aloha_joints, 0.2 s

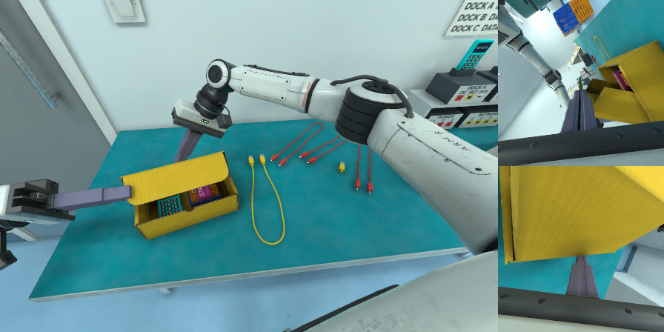R joints 84 16 -86 56 112 -67 32, 595 16 84, 0 57 -82, -1 82 57, 0. L joints 29 40 -23 86 131 -81 -13, 450 116 163, -10 -99 -6, 42 2 -91, 2. Torso joints 315. Base. Head -20 46. Camera 146 -28 485, 65 -24 -72, -34 -94 0
[0.511, 0.703, -0.400, 1.508, 2.284, -1.421, -0.229, 0.01, 1.458, 0.280, -1.498, 0.971, 1.961, -1.175, 0.566, 0.00, 0.315, 0.000, 0.000, 0.000, -0.350, 0.804]

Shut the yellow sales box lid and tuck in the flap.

[0.503, 0.687, -0.380, 1.505, 2.240, -1.424, -0.457, 0.00, 1.453, 0.276, -1.502, 0.970, 1.960, -1.178, 0.564, 0.00, 0.316, 0.000, 0.000, 0.000, -0.349, 0.804]
